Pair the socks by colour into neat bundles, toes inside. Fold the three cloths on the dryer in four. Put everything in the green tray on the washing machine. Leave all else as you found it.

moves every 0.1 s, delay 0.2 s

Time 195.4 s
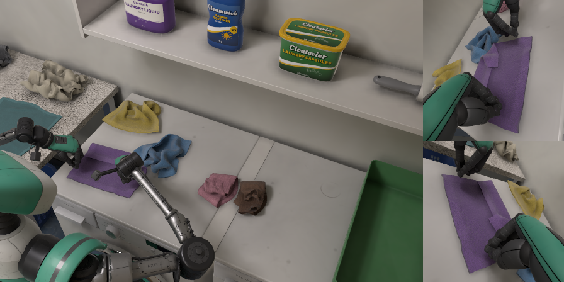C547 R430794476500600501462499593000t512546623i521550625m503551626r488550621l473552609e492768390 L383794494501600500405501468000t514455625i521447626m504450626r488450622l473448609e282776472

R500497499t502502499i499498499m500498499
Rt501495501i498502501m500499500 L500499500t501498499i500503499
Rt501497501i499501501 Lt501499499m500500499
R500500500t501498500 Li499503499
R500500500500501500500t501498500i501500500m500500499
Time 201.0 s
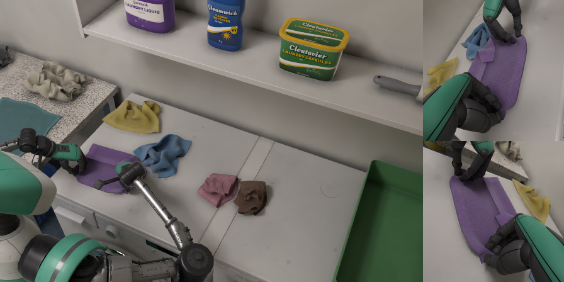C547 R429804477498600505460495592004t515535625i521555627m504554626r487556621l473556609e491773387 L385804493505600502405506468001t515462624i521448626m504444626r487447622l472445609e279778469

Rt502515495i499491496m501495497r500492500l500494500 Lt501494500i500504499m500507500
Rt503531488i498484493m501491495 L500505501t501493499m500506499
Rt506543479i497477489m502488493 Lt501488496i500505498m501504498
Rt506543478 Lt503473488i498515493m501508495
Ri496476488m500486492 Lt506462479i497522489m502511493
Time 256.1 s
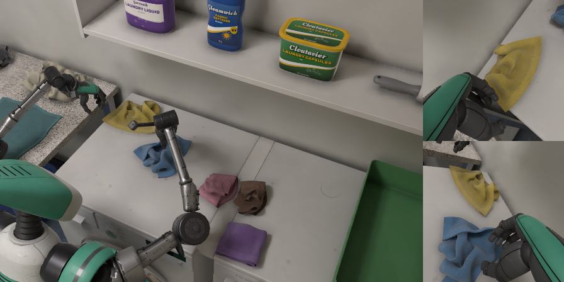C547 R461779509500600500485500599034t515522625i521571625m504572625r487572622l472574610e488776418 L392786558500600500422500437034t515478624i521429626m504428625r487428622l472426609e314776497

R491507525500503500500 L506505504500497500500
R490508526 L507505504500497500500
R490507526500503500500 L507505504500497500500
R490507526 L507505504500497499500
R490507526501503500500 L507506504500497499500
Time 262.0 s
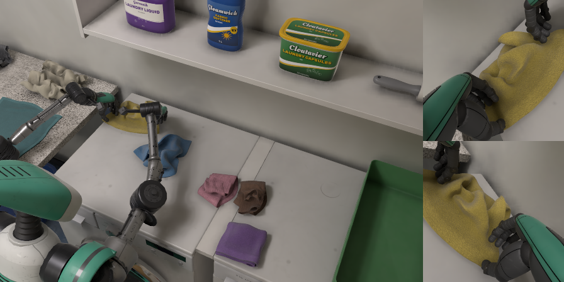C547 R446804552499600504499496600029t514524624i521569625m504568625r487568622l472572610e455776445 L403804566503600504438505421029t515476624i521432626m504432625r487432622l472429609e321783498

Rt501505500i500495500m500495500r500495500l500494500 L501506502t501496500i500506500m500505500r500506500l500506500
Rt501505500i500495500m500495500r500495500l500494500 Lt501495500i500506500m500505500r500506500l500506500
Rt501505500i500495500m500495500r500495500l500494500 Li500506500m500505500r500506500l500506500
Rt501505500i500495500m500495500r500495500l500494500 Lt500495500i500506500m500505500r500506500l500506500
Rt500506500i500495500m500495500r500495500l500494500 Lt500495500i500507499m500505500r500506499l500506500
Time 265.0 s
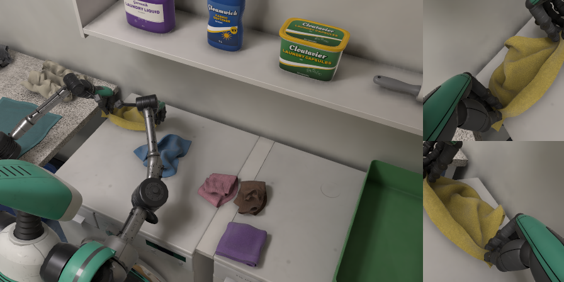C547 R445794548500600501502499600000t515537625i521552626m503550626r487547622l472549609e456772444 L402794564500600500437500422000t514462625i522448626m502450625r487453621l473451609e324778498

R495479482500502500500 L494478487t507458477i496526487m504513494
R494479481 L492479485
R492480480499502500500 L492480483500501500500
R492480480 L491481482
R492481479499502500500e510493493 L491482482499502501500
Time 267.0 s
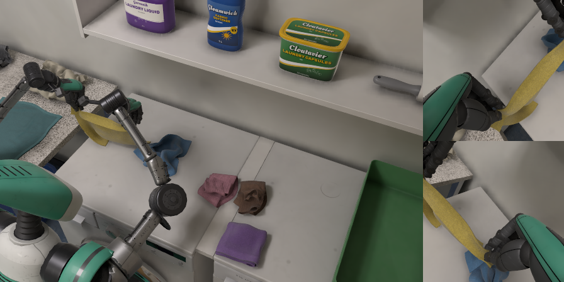C547 R430761511500600500511500599000t515537625i521552626m503550626r487547622l472549609e471764434 L387761532500600500433500426000t514462625i522448626m501450626r487453621l473451609e309768495

hold
L500500500500501500500
hold
hold
R500499499 L500499500
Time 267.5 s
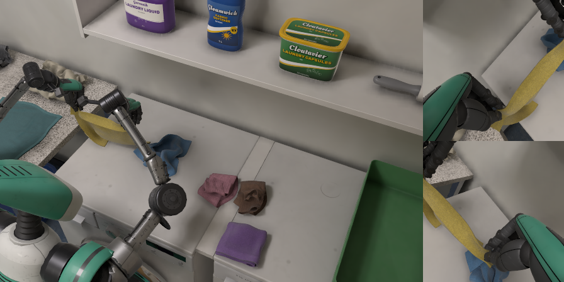C547 R430761511500600500511500599000t515537625i521552626m503550626r487547622l472549609e471763434 L386761532500600500433500426000t514462625i522448626m501450626r487453621l473451609e309768495

R500493498e498497499 L499493499e503497499
R499483497501500500500e493493500 L498483497501500500500e507493498
R498473497e488487500 L498473496e510487496
R499470497501500499500e485484500 L498470497e513484496
R500473499e486482499 L500473499e511482495
R500480500e489484498 L500479501500500500500e508484494
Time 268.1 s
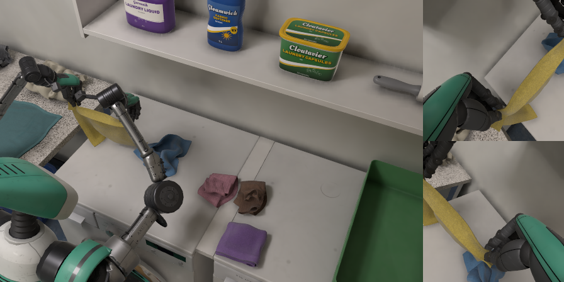C547 R430751510501600501511499599000t515537625i521552626m503550626r487547622l472549609e467758434 L386752531500600501433501426000t514462625i522448626m501450626r487453621l473451609e313763494

R501484501e490485497 L500483501e506485494
R501483501e489485497 L500482501e506484493
R501484501499500500500e489485497 L501483501e506484493
R501489501e489490497 L501489502e506488493
R501498502e491499499 L501498503499500501500e507498496
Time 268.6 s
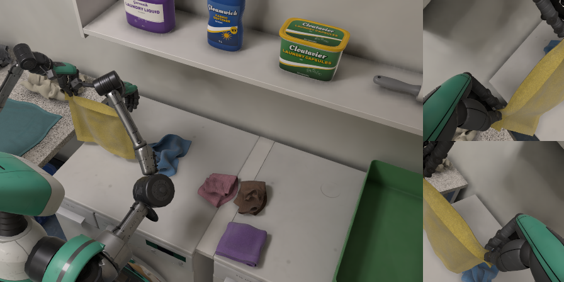C547 R430742510501600501511499599000t515537625i521552626m503550626r487547622l472549609e462752433 L386742532500600501432501426000t514462625i522448626m501450626r487453621l473451609e316757492

R501502502e495503501 L501502502
R501504502499500500500
R501499501 L500499501
hold
hold
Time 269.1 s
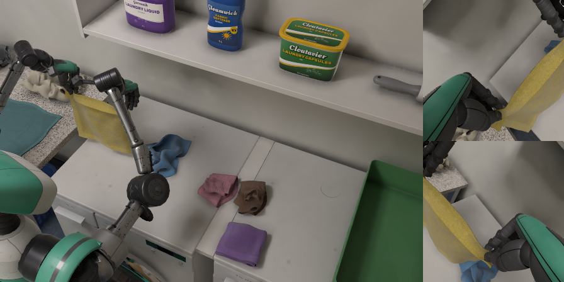C547 R430742511500600500511500599000t515537625i521552626m503550626r487547622l472549609e459750433 L387742532499600500432499426000t514462625i522448626m501450626r487453621l473451609e318755490

hold
R499498495 L498498496
R497497491e507498496 L496497491e491497499
R494495485e511495493 L494495485e485494498
R492493479501500500500e514493491 L492493479e481492497
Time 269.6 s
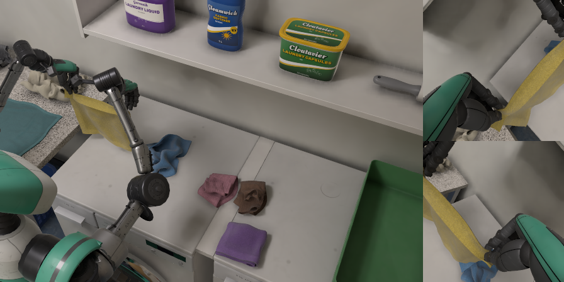C547 R430741510501600500511500599000t515537625i521552626m503550626r487547622l472549609e459750433 L386741531499600500432499426000t514462625i522448626m501450626r487453621l473451609e318754490

R492492474e517492488 L491492474500500499500e480492497
R492493471e520490486 L491494472e479492496
R493495470e519489485 L493495471e480491496
R494496470e518490484 L494496470500500500500e481490495
R495497470500500501500e517491484 L494497469e482490494
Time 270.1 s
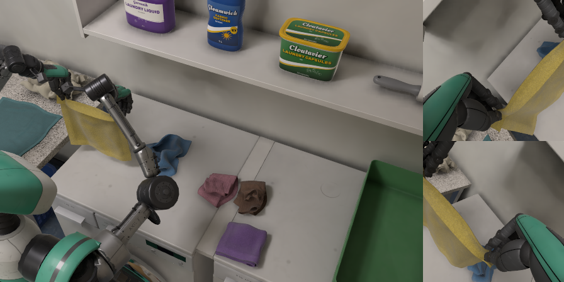C547 R426739498501600501511499599000t515537625i521552626m503550626r487547622l472549609e466747428 L382739520500600501433501426000t514462625i522448626m501450626r487453621l473451609e309751489

R496497469e517491483 L494498469e482490494
R497499469e517491482 L497500469e485489494
R499501470e517491481 L499501470e487488494
R501501472e516490480 L501501472e490489495
R502502475e515491480 L502502475e494493497
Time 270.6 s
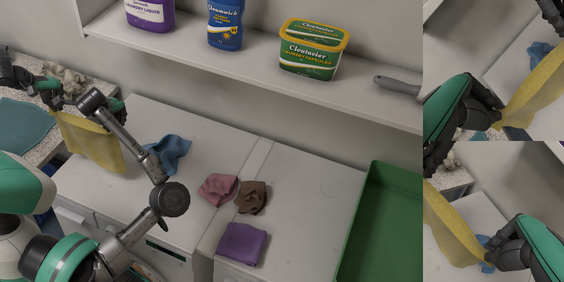C547 R424738482500600502511498599000t515537625i521552626m503550626r487547622l472549609e477742417 L380738504500600501433501426000t514462625i522448626m501450626r487453621l473451609e299745485

R502500481e511490483 L502501480
R502501487e507493488 L502501487
R501500493 L501501493
hold
hold
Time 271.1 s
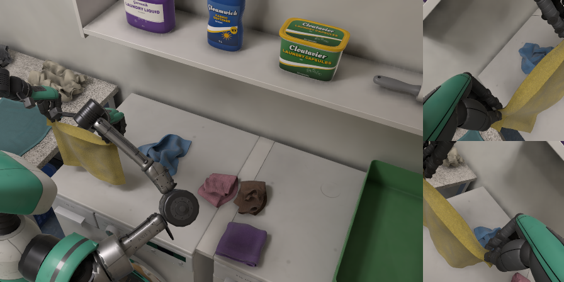C547 R425739473500600501511499599000t515537625i521552626m503550626r487547622l472549609e482738410 L381739495500600501433501426000t514462625i522448626m501450626r487453621l473451609e297743484

hold
hold
hold
L500498500
R500499499
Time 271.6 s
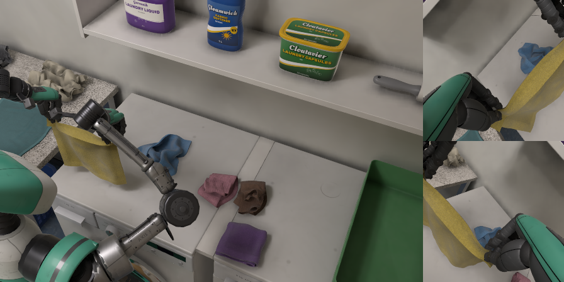C547 R425739473500600501511499599000t515537625i521552626m503550626r487547622l472549609e482738410 L381739495500600501433501426000t514462625i522448626m501450626r487453621l473451609e297743485

hold
hold
hold
hold
hold
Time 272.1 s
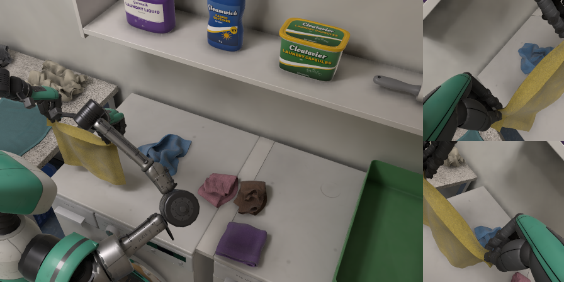C547 R425739473500600501511499599000t515537625i521552626m503550626r487547622l472549609e482738410 L381739495500600501433501426000t514462625i522448626m501450626r487453621l473451609e297743485

Lt507458477
hold
hold
R498500495e501497497 L498500494
R495500490e503493494 L495500488e492495495
R492500484e504489490 L493501482e488492493
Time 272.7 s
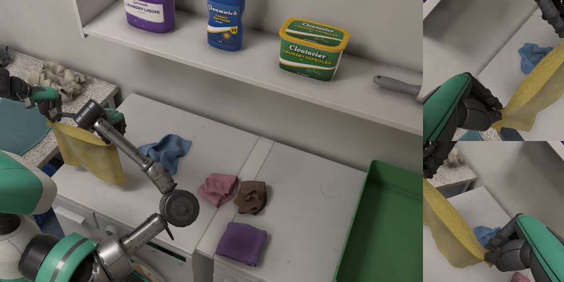C547 R425739473500600501511499599000t515537625i521552626m503550626r487547622l472549609e482738410 L381739495500600501433501426000t514462625i522448626m501450626r487453621l473451609e297743485

R490502481499500500500e504488488 L491502480e489494494
R491503482e504489489 L492504481499500500500e491498495
R494506487e503493491 L494507486
R497512495e503500494 L498512494
R500518501 L501518501
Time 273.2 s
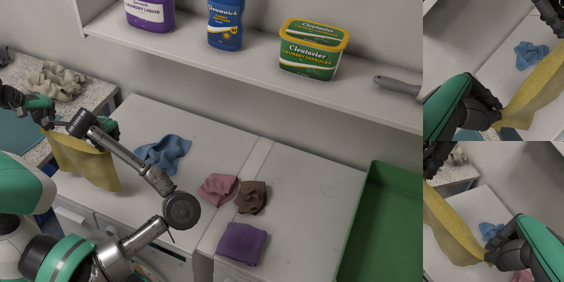C547 R421740465500600500511500599000t515537625i521552626m503550626r487547622l472549609e484734405 L378740486500600500433500426000t514462625i522448626m501450626r487453621l473451609e293741482

R503521507 L504520506
R505521510 L505521509
R507519512 L506519512
R507516514 L507517515
R508515516 L508514517
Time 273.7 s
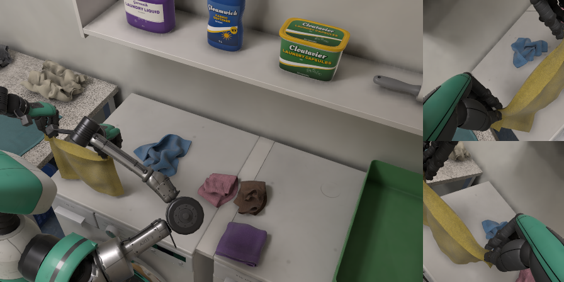C547 R422749467500600500511500599000t515537625i521552626m503550626r487547622l472549609e486737403 L379749488500600500433500426000t514462625i522448626m501450626r487453621l473451609e290745481

R509514518 L509513518
R511514520 L510514519
R510514520 L510513520
R510513519 L510513520
R509513519 L509513519
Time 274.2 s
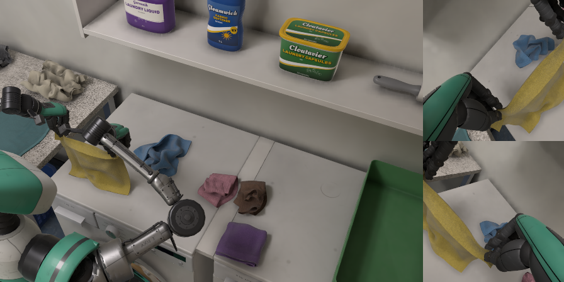C547 R427758477500600499511501599000t515537625i521552626m503550626r487547622l472549609e487743404 L384758498500600499433500426000t514462625i522448626m501450626r487453621l473451609e291749482

R509514518 L509514518
R509514518 L509514517
R509514517 L509513517
R509514517 L508514517
R509514517 L508514518
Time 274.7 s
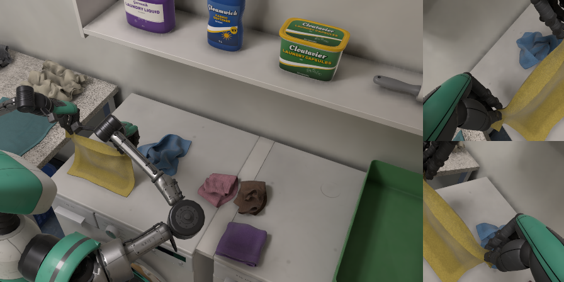C547 R432765487500600500511500599000t515537625i521552626m503550626r487547622l472549609e486747406 L388765507500600499433500426000t514462625i522448626m501450626r487453621l473451609e294753484

R509513517 L508513518
R508512516 L508512516
R507511514 L507510514
R505508510 L505508510
R504505507 L504505507
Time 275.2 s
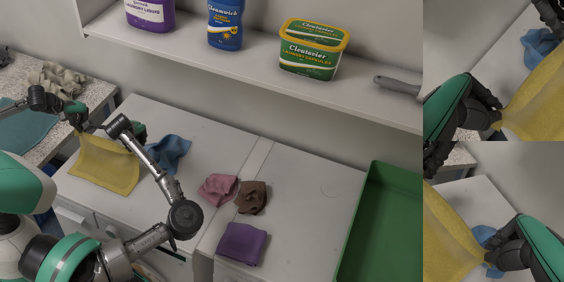C547 R436771495500600500511501599000t515537625i521552626m503550626r487547622l472549609e485750408 L392771516500600500433500426000t514462625i522448626m501450626r487453621l473451609e297756485

R502502503
hold
hold
hold
L500500500
R500500500
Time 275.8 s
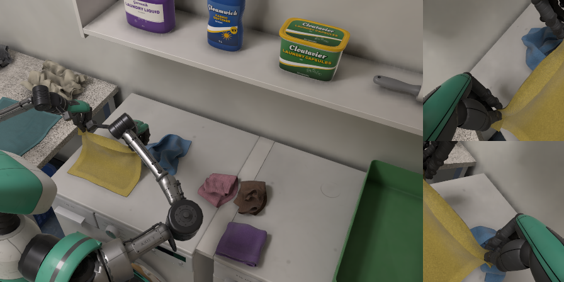C547 R437773497500600500511500599000t515537625i521552626m503550626r487547622l472549609e485751408 L393773518500600500433500426000t514462625i522448626m501450626r487453621l473451609e298756485

R501502501 L500502501
R501505502500501499500 L501504502500499500500
R502509503 L502509504
R502513504500501500500 L502513505500499500500
R502517503500502500500 L501518503501499500500
R501520501500503500500 L500520501501498500500
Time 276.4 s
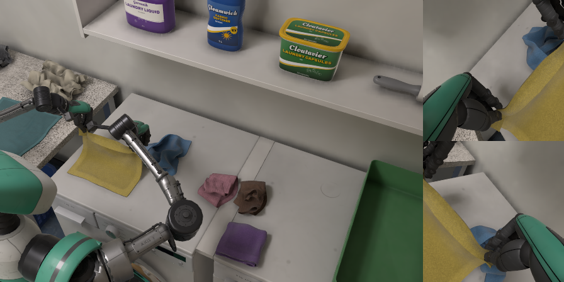C547 R437775497500600500511500599000t515537625i521552626m503550626r487547622l472549609e485752409 L394775519500600500433500425000t514462625i522448626m501450626r487453621l473451609e299757486

R499522497 L498522497
R497521493500503500500 L496521494500498500500
R495520490500503500500 L495520491
R494517488500503500500 L494517488500499500500
R493515486500502500500 L492515486
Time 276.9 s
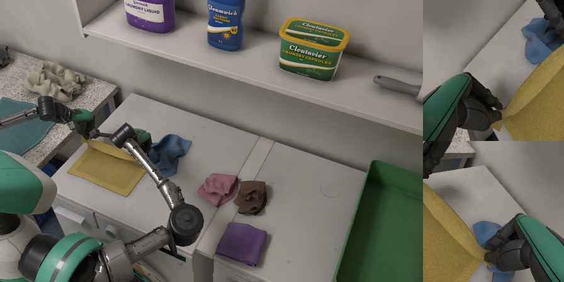C547 R437785497500600500515500599000t515537625i521552626m503550626r487547622l472549609e485756407 L393785519500600501435500424000t514462625i522448626m501450626r487453621l473451609e296761484

R493513484500502500500 L491513483500499500500
R492513482500502500500 L490513482
R492513482e504502493 L491513482
R492513483500501500500 L491513483499499500500e487500493
R492513484500502500500 L492514484
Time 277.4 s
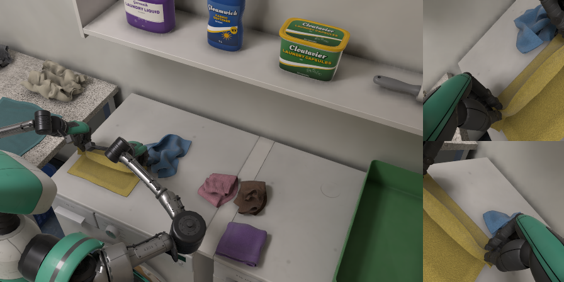C547 R433793489500600500519500598000t515537625i521552626m503550626r487547622l472549609e488760403 L389793511500600501437501423000t514462625i522448626m501450626r487453621l473451609e289764480

R493513486 L493512486500499501500
R494513487499501500500 L493513486500499501500
R496510490 L495510489
R496507492 L496507493
L498504496
